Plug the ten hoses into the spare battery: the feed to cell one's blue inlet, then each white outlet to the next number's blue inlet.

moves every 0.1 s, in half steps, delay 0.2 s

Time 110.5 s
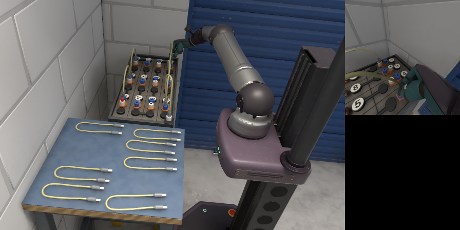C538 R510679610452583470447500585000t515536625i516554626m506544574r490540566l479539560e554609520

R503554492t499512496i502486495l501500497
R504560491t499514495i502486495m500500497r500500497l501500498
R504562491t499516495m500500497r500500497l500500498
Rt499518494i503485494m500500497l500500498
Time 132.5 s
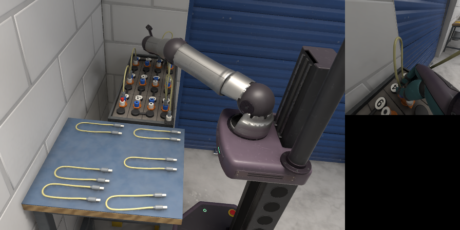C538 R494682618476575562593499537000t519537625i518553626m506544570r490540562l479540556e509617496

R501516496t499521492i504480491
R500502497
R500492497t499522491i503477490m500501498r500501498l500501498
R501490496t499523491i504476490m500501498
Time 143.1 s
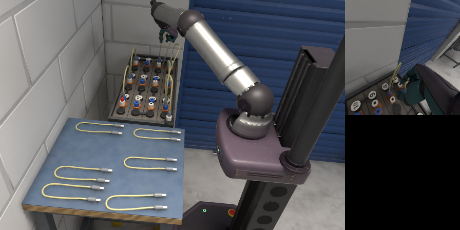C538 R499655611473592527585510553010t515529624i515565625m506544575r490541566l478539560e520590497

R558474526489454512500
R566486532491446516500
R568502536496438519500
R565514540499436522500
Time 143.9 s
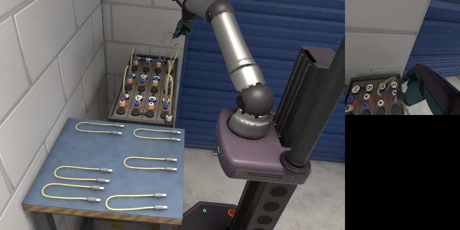C538 R514652618455589501549524584010t515529624i515565625m506544575r490541566l478539560e546583508

R502572524516452515500
R494574521518458513500
R482578517519462512500
R473584512520466510500
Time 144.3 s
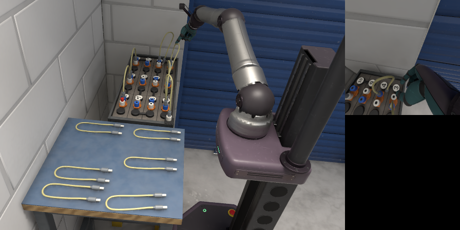C538 R517663623448585490516521596010t515529624i515565625m506544575r490541566l478539560e559592516

R461590505521468508500
R450594500521472506500
R443588492519478504500
R442578487516484505500
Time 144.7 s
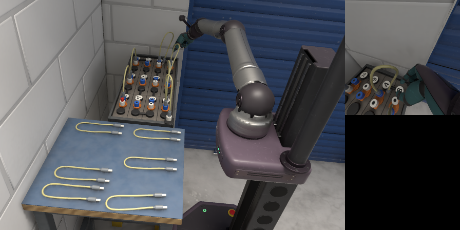C538 R513674625446583488499513599010t515529624i515565625m506544575r490541566l478539560e564604521

R450558487515490504500
R460542487
R474526491
R486514492
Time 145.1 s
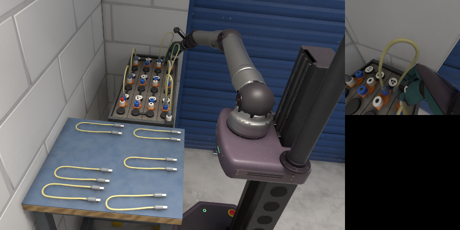C538 R505686624445583490488504599010t515529624i515565625m506544575r490541566l478539560e563614522

hold
hold
hold
hold
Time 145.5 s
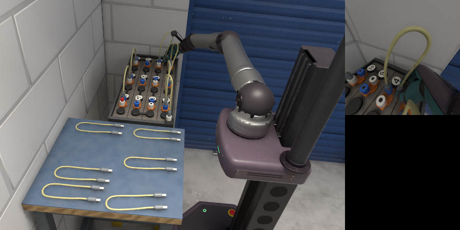C538 R501690623445583492487501599010t515529624i515565625m506544575r490541566l478539560e562615523

Rt500500501
hold
R500500497
hold
Rt500500499
hold
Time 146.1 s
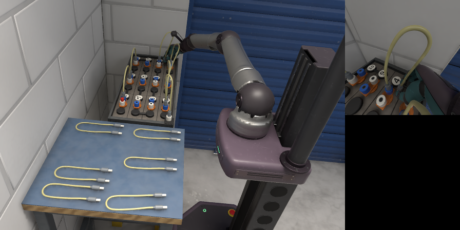C538 R501690623445583492487501599010t515529625i515565625m506544575r490541566l478539560e562615523

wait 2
R500496500t500502500i500497500
R500496500498498499500t500504500i500495500
R498496499498498496500i501495500
Rt500504500i501494500
Rt500504500i501494500
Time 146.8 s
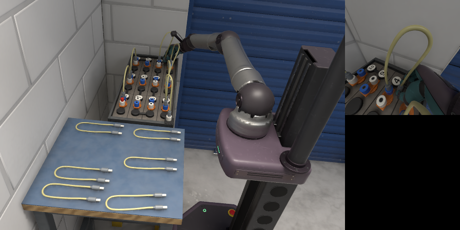C538 R501690623445583492487502599007t515531624i515562626m506544574r490541566l478539560e562616523

R501498498500500500500t500503499i500496498r500500499
R501498498t501509497i501491496m500500497r500500497l501500498
Rt501515495i502486494
Rm500500497r500500497l501501497
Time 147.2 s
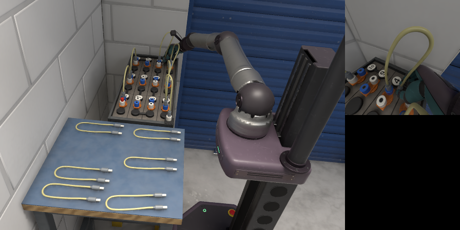C538 R501690623446584490486503599004t515532625i516559626m506544574r490541566l478539560e561616522

Rt501515495i502486495m500500497r500500497
Rm500500497l501500497
Rm500500497r500500497l500500498
Rm500500497l500500498
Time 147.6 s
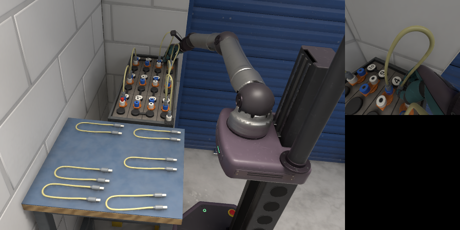C538 R501690624446584490486503599003t515533624i516558625m506544571r490541563l479540557e561616523

R501496498t502516495i503484494m500500497r500501497l500500498
R504486498500498500500t502517494i503482493m500500497l500501498
R508472499501494498500t502518494m500500497r500501497l500501498
R518456503505490494500m500500497l500501498
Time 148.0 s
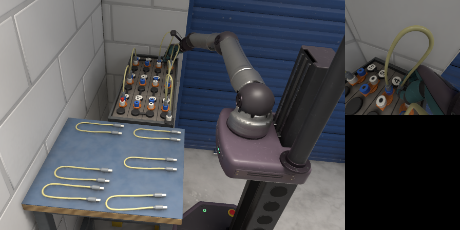C538 R501690624446584490487503599003t515534624i516558625m506544567r490541559l479540554e561616523

R526448505507484490500r500501498
R533446503509482484500m500501498l500501499
R537450498509478482500r500501499
R536458489510472477500
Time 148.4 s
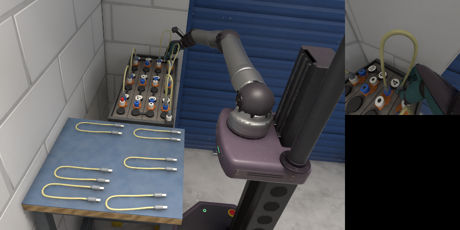C538 R503684624449585489481501598002t515534624i516558625m506544564r490542556l478541551e562614522

R534466481511468476500
R527474475511466473500
R519486469508468476500
R506496469507476480500
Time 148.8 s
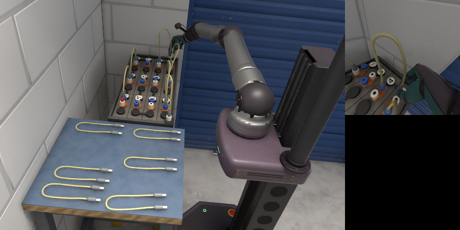C538 R509678623461591488467499595003t515534624i516558625m506545563r490542556l478542551e564610522

R496504472504482485500
R494504481
hold
hold
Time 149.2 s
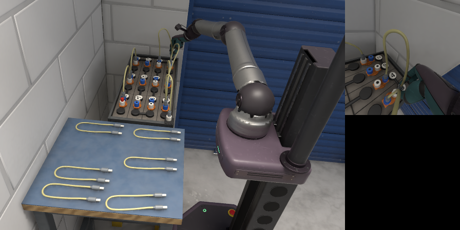C538 R510678619472595487455499590003t515534624i516558625m506545563r490542556l478542551e564605521

hold
R500498497
hold
R500500497
R500504497502500501500
R498510496503500502500
R498510496
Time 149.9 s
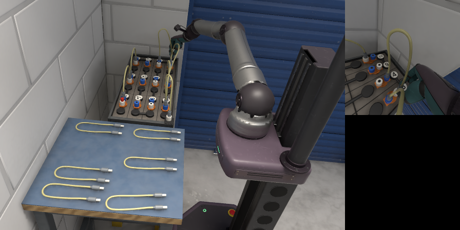C538 R510678618474596486454500589003t515534624i516558625m506545563r490542556l478542551e564605521

hold
hold
hold
hold
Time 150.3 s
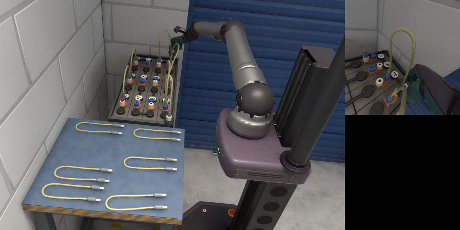C538 R509680618473595488454499589003t515534624i516558625m506545563r490542556l478542551e564605521

hold
R501500498
R502504497
R502506497
R502508497
R501506498
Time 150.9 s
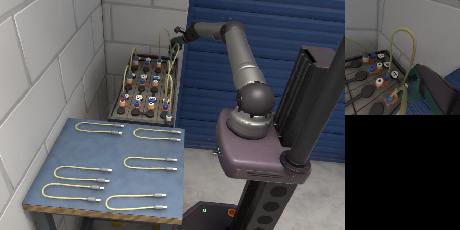C538 R510680618473595488454498589003t515534624i516558625m506545563r490542556l478542551e564605521

R501504498
hold
hold
R501504498
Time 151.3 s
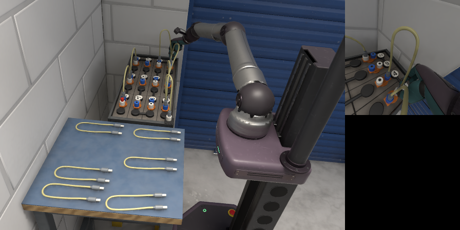C538 R510681618473595488454498589003t515534624i516558625m506545563r490542556l478542551e565606521

R501506498
R501510498
R501514498
R501518496
R501520496
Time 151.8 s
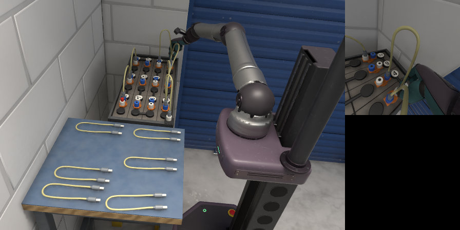C538 R510682618473595488454498589003t516534624i516558625m506545563r490542556l478542551e565606521

R501524496
R501522496
R501522496
hold
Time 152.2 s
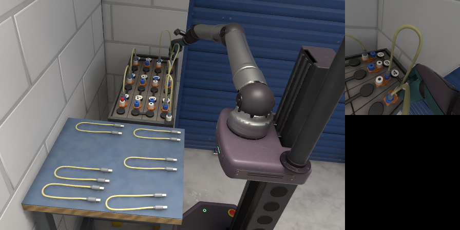C538 R510683618472595488454498589003t517534624i516558625m506545563r490542556l478542551e565607521

hold
Rt499517494i503482493
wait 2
R501508496t499509497i501491497
R500496497500500500500t500499500i500499500
R498486499498500499500t500498500i500502500
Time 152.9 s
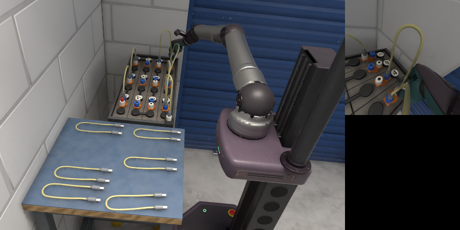C538 R510684618472595488454498589003t517534624i516558625m506545563r490542556l478542551e565608522

R498476499t500497500i500503500
R498468499498500499500
R500466500497500500500
R501474498i499502500m500500502r500499502l500499501
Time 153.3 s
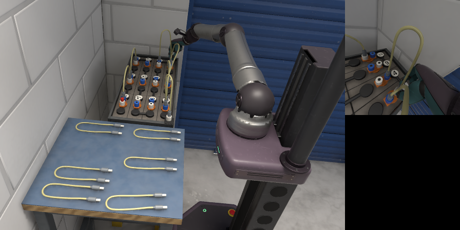C538 R510682619473595487454499589007t517531624i516560625m506545563r490542556l478542551e564607521

R501484498498500499500t499500500i499502500r500497503
Rm500499505r500498506l501498505
Ri500501500m500498508l501499503
Rm500500505r500500503l501498504
